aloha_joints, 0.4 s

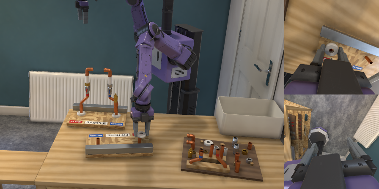R joints 163 -16 -48 88 60 -112 -7, 421 -409 423, 0 0 -100, 0 -100 0, 94. L joints 128 -1 -46 94 62 -63 34, 460 506 98, 0 0 -100, 98 -19 0, 43. Torso joints 691. Base. Camera 1100 1671 878, -44 -80 -41, -89 46 4
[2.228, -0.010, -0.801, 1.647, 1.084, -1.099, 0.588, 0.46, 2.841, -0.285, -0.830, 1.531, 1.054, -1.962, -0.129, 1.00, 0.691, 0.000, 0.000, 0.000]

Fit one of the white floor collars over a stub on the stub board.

[2.228, -0.046, -0.764, 1.702, 1.094, -1.044, 0.574, 0.35, 2.841, -0.285, -0.829, 1.530, 1.054, -1.962, -0.128, 1.00, 0.691, 0.000, 0.000, 0.000]
